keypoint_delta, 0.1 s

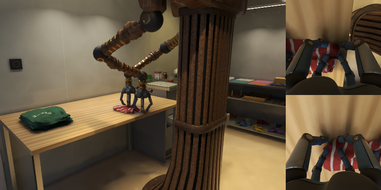R -128 494 1787, 0 100 0, -4 0 -100, 52, tips 0 -36 179, 36 0 179, 0 36 179, -36 0 179. L -3 496 1636, 0 100 0, 100 0 -4, 53, tips 0 36 179, 36 0 179, 0 -36 179, -36 0 179. Base. Camera 1319, 0 22 98, 100 0 0

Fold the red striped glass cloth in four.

R500503500501500505500500496t500499501i500500500m500500500r500500500 L500503500t500500500i499500499m500500499r500500499 B500500500
